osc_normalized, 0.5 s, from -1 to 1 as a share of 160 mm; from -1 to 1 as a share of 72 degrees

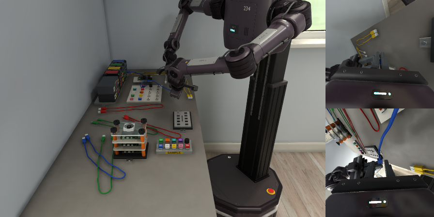R 346 -229 88, 28 77 -57, -64 -29 -71, 27. L 345 -181 75, -45 -60 -66, 63 31 -71, 3. Base. Camera 989 882 640, -40 -79 -47, -88 47 -3

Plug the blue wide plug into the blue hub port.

[0.027, 0.083, -0.057, 0.000, 0.000, 0.000, 0.51, 0.000, 0.000, 0.000, 0.000, 0.000, 0.000, 0.99, 0.000, 0.000, 0.000]
